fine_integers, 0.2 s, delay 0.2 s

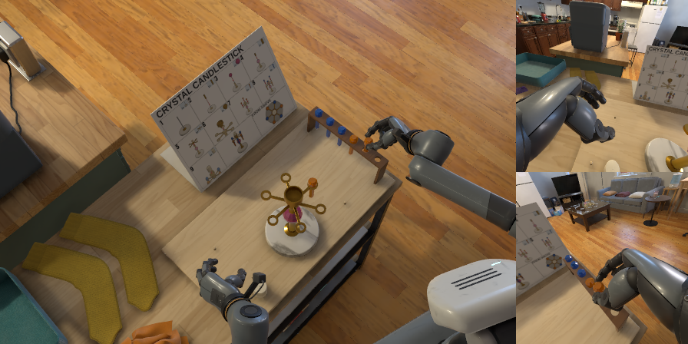R 612 -326 968, 35 56 -75, 74 -65 -14, 10, tips 16 27 123, 25 62 124, 6 44 68, -13 41 61. L 467 188 1012, 47 -46 -76, -69 -72 1, 50, tips 17 -13 124, 27 -79 125, 6 -80 125, -13 -40 67. Camera 67 270 2229, 43 -20 -88, -48 -88 -4
61241,-32646,96808,-24049,-10117,-8118,959,1630,2709,12327,2492,6247,12420,560,4388,6796,-1331,4103,6058,46741,18799,101217,25242,-10020,9311,4992,1701,-1319,12361,2651,-7939,12469,560,-7984,12473,-1312,-4038,6674

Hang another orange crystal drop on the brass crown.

60480,-31634,104461,-24087,-10063,-8135,0,1707,3111,12255,2490,5907,12327,560,4388,6782,-1318,4114,6059,46714,18816,101239,25242,-10020,9314,5001,1696,-1317,12363,2615,-7959,12470,560,-7988,12469,-1329,-4037,6685
